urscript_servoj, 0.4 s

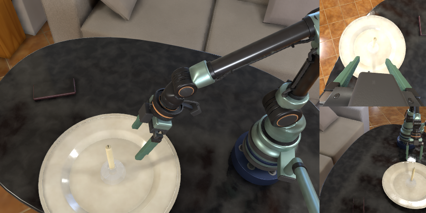R joints -21 -8 129 35 -1, 366 144 204, 38 15 -91, 37 -93 0, 80. Camera 257 496 850, 10 -59 -80, -97 -24 5
servoj([-0.3750, -0.1359, 2.2566, 0.6046, -0.0088])
rq_move(1)

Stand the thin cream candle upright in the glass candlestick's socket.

halt
